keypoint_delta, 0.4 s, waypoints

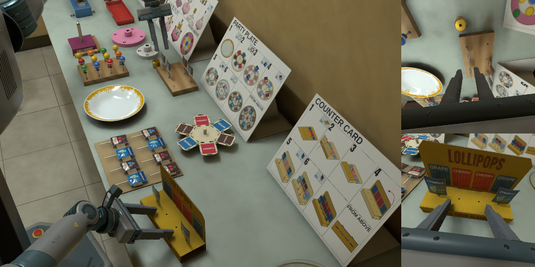R -124 1041 834, 68 60 43, 54 0 -84, 86. L -166 952 1653, 17 90 -39, 91 0 41, 30. Base. Camera 1091, -1 65 76, 100 1 0

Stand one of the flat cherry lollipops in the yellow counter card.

R500504500498501498498501498 L502559508499500501498501502 B500500500
